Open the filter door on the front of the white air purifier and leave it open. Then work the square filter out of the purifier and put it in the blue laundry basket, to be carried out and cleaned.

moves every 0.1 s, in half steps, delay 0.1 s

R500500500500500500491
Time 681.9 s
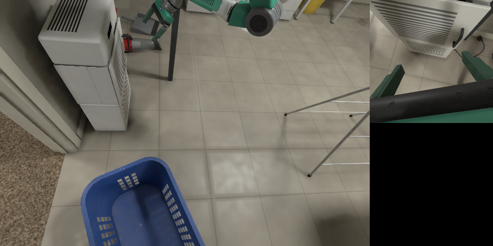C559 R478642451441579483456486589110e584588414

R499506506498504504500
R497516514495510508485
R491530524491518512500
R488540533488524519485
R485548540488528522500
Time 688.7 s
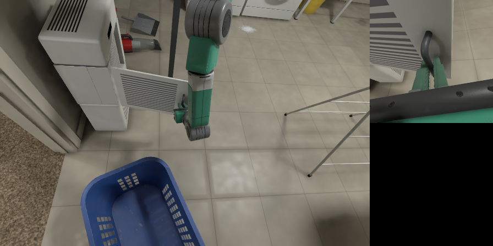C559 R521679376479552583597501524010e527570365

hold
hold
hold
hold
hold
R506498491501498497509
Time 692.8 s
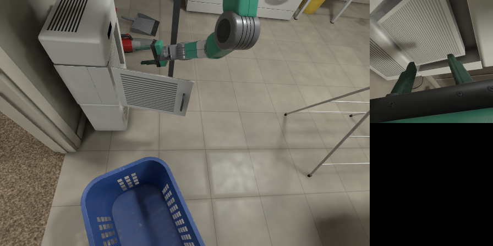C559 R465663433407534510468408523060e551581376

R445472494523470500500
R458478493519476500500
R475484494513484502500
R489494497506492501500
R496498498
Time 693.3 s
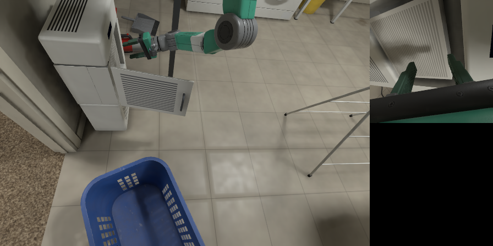C559 R453658432406534495466406499060e553586382

hold
R500500500
R496500500
R473502498
R445506494
R428508493
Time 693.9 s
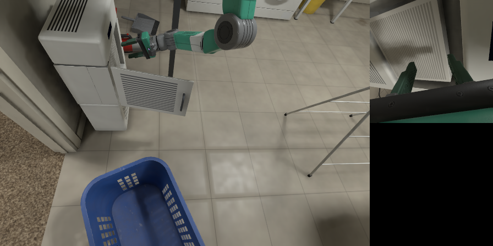C559 R451658432406534494466406498060e552586383

R429510495
R443508495
R460508497e476512515
R477510498
R490514499
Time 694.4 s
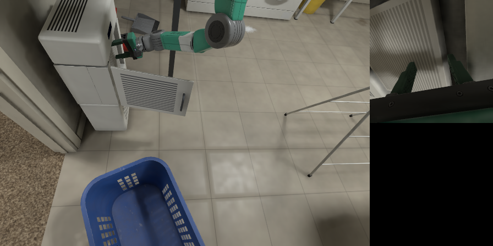C559 R436660431406534494466406498060e546590389

R498512501
R503512501
R512508500
R524508501
R544508503501500497500
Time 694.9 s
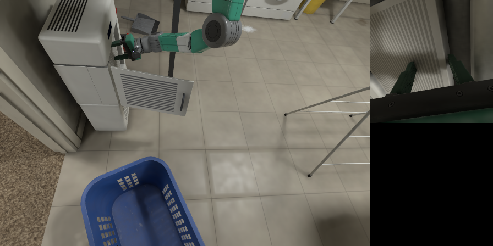C559 R435662431406533494467406498061e545591390

R560510505
R569514504
R569514504501500494518
R549506503501500490500
R529496501501500483500
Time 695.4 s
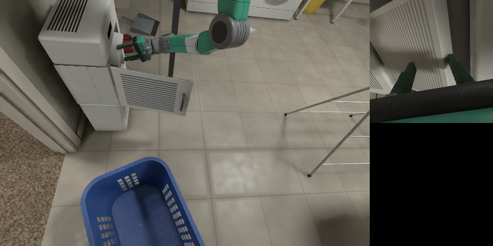C559 R448662432406533494467406498063e550589387

R525502503501500478500e511484479
R538522505501500476500
R549540503501500476500
R547546504503500475500
R542548502501500476500
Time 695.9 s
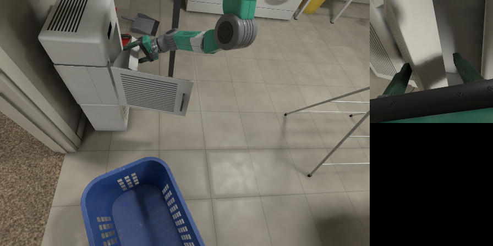C559 R457666432413548494452412497080e553586383

R537548503502500477500
R530542503501500483500
R520532502502500487500
R510518501
hold
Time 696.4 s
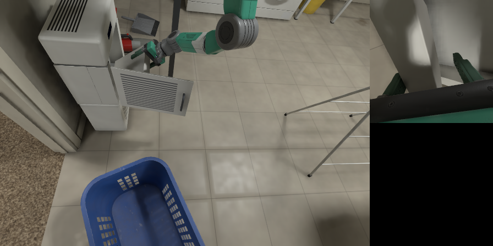C559 R465677433422562495438421496080e554586383

hold
R498500501500500500460
R498500501500500500460
R500500500500500500460
R500498500500500500460
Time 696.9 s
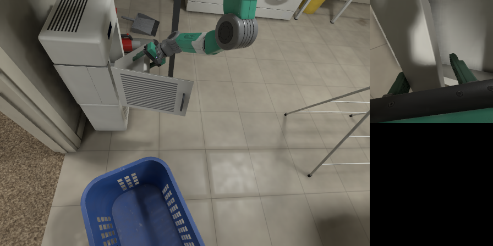C559 R466677433422563495437422496057e554586383

R500498500500500500490
R500498500500500500490
R500500500500500500490
hold
hold
hold
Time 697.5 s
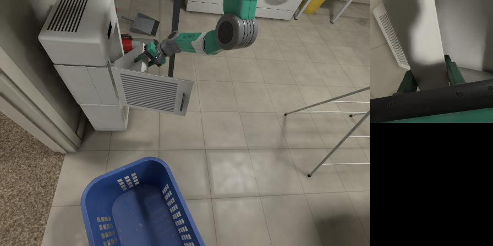C559 R466677433423563495437422496045e554586383

hold
R512490500
R527480502
R548470505e519480474
R564462508
R581460513499502503500
R598460517499504503500
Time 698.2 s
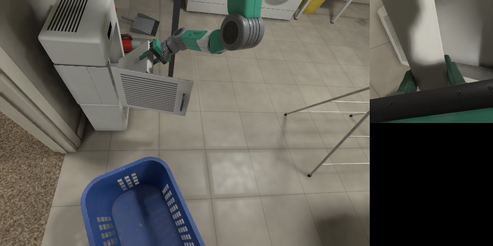C559 R474672434423563495437423496045e557583379

R610466521499504503500e540470477
R611472523499504503500e534474483
R610478526500504504500e532480492
R614484528e534484498
R615490530499504503500
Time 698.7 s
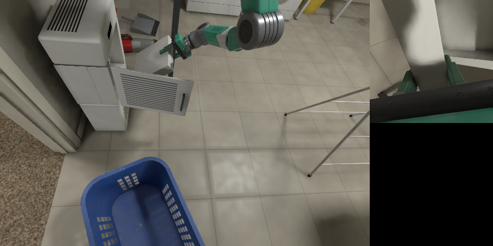C559 R499664438421562497438421498045e567576374

R612494529499504503500
R612498529
R613502531501500502500
R615504530500496500500
R614504528501492497500
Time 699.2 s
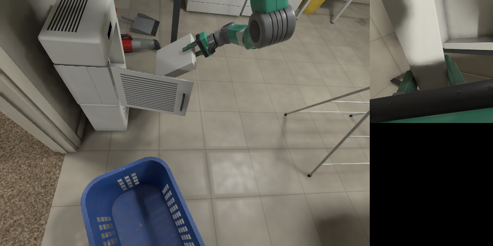C559 R527663445420560498440420499045e575575377

R615502518501488494500
R617498510500488493500
R619500506e533496527
R614502505500502496500
R596506506
